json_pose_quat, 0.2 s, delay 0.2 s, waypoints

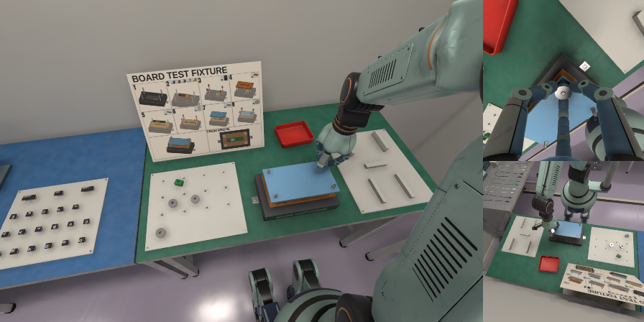R 356 -113 115, -1 0 -100, -98 -18 1, 22, tips 0 -19 147, 16 10 147, -17 10 147. Base. Head -10 56. Camera 50 198 643, 55 -10 -83, -17 -98 0
{"arm": {"position": [0.356, -0.113, 0.115], "rotation": [0.002, 0.767, -0.642, -0.005], "gripper": 0.022, "thumb": [0.000, -0.019, 0.147], "index": [0.016, 0.010, 0.147], "middle": [-0.017, 0.010, 0.147]}, "base": [0.000, 0.000, 0.000], "head": [-0.175, 0.976]}

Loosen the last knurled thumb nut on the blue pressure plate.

{"arm": {"rotation": [0.003, 0.861, -0.509, -0.004], "gripper": 0.006, "thumb": [0.000, -0.001, 0.138], "index": [-0.004, -0.002, 0.134], "middle": [0.002, -0.002, 0.134]}, "base": [-0.001, 0.000, 0.000]}
